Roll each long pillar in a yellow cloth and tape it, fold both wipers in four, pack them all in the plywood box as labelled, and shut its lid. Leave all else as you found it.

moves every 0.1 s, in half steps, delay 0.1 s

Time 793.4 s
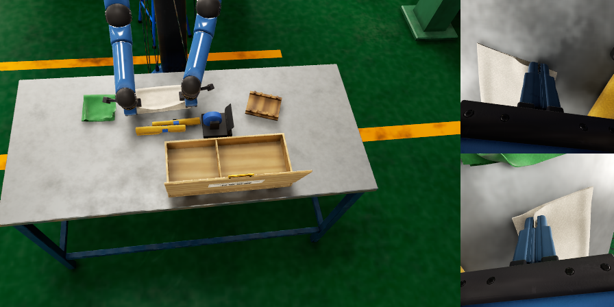C561 R421858502493590544485456588004e415773548 L483859512494594534516534407002e501769563

R500498500500500500510 L502496499500500500510
R501496497500500500516 L504496498500498500518
R501494497 L504496498
R501494497500500500515 L501494497500500500528
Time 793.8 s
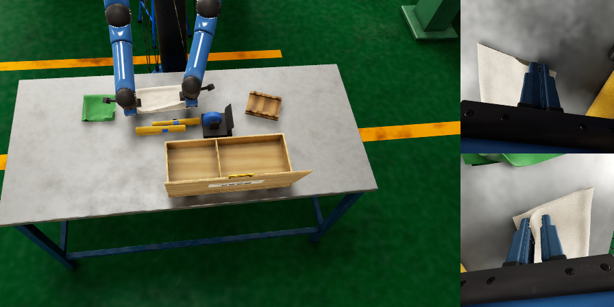C561 R421858501493590544485456588020e415772548 L483858512494594534517534408005e501769563

R501494497 L501494497
R502492495500498500510 L501494497500500500520
R502490495 L502490495
R502488495498500501506 L502486495500500500506
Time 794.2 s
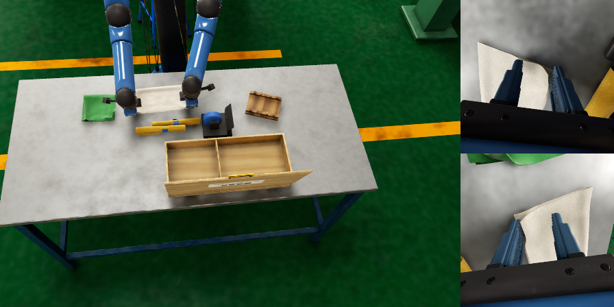C561 R421856500493590544484456588040e415772547 L483856511494594534516534408040e501769563

R502484495493500499500 L502484495497500499500
R500478496489500497504 L500478496492500498504
R498470501483500498500 L499470503487500498500
R498462508478500496504 L499462507485500497504
